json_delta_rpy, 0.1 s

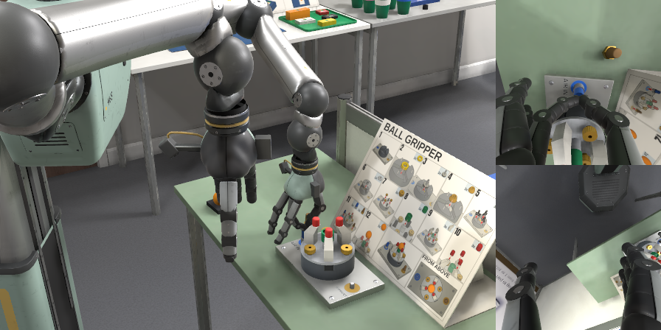R 359 -303 396, 0 0 -100, 0 100 0, 126, tips 0 -75 145, 23 74 147, 0 74 147, -23 74 147. L 476 190 67, 0 0 -100, 88 48 0, 0, tips 0 8 144, 23 -78 145, 0 -4 144, -23 -84 143. Base. Camera 440 -1092 897, -6 88 -46, 100 5 -4

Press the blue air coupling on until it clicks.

{"right": {"position": {"x": 0.6, "y": -0.1, "z": -0.2}}, "left": {"position": {"x": 0.7, "y": 2.2, "z": 21.6}, "rotation": {"roll": 0.3, "pitch": 0.1, "yaw": 0.6}, "thumb": {"thumb_x": 0.0, "thumb_y": 2.0, "thumb_z": 0.4}, "index": {"index_x": 0.0, "index_y": -1.1, "index_z": -1.1}, "middle": {"middle_x": 0.0, "middle_y": -1.4, "middle_z": 0.9}}}
